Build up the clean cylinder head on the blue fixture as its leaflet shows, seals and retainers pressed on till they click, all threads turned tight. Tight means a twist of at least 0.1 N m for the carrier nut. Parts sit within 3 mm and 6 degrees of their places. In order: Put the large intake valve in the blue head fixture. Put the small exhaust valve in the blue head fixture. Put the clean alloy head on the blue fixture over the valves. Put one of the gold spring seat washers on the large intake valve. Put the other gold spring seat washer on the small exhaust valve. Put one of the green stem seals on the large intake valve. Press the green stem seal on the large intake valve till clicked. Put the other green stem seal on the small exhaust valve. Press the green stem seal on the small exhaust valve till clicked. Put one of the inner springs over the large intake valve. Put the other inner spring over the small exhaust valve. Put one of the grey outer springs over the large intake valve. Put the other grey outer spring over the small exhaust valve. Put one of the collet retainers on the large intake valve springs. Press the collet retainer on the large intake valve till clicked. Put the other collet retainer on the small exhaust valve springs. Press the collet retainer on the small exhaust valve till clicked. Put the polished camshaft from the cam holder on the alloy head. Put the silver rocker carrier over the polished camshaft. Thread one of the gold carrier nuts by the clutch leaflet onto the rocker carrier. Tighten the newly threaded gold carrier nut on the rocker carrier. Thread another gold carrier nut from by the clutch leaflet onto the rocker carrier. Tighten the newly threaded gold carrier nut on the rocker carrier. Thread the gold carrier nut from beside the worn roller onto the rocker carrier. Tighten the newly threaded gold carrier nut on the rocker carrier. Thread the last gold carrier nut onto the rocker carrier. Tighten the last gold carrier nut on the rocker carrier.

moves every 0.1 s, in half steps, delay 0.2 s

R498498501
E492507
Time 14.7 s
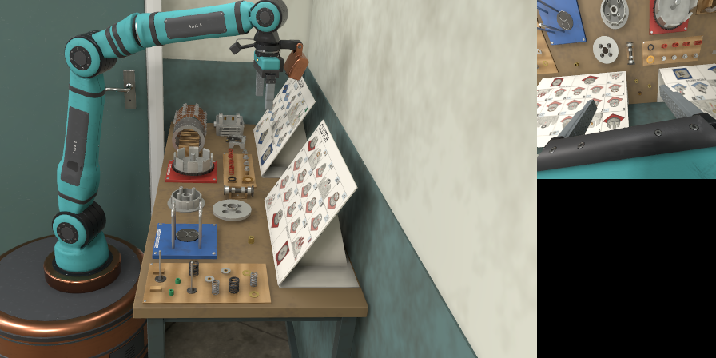C526 R503619614500600500477500597110

E476523
E462536
E462535
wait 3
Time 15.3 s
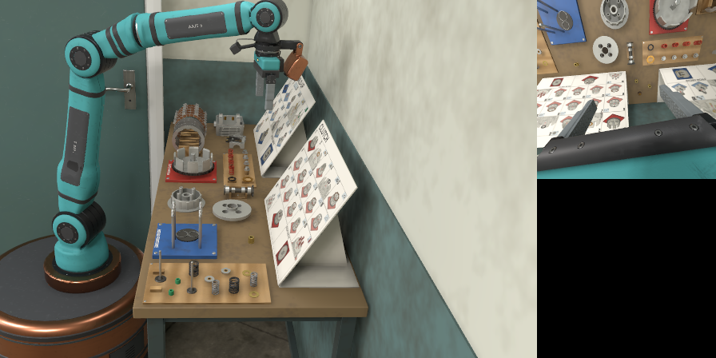C526 R503619614500600500477500597110

hold
hold
hold
R496496499500500500460
R487492485500500500460
R478494464500500500460
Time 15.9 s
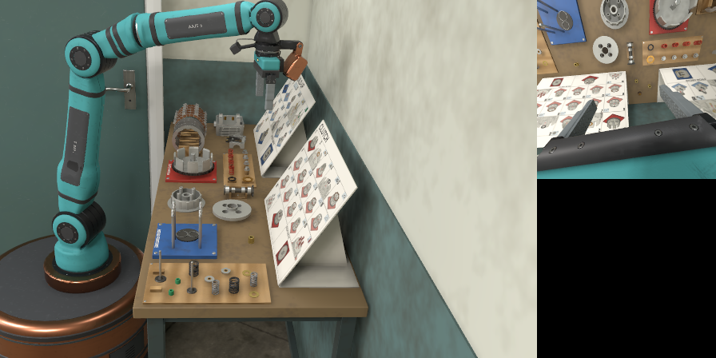C526 R503619614500600500477500597109

R459510427500500500460
R444534395500500500460
R431552371500500500460
R425558364498500500460
R425560362498500500469
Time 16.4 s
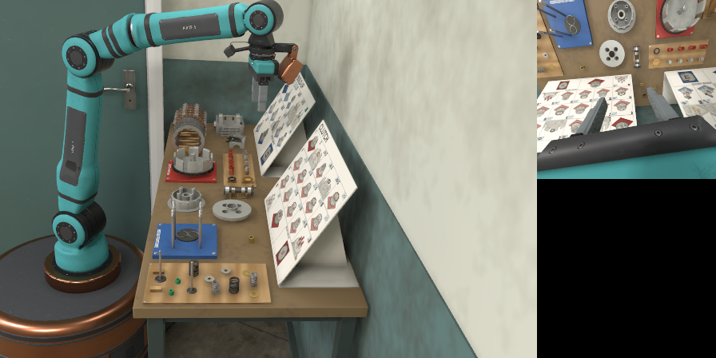C526 R497622602500600501478499597059

R425562362
R425562362
R426562360
R426562360
R426562360
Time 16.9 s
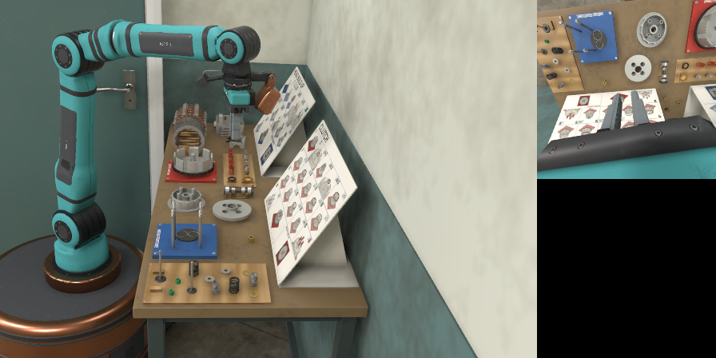C526 R482635574500600501478499597017

R426562360
R424562359
R426562360
R426562360
R426562360
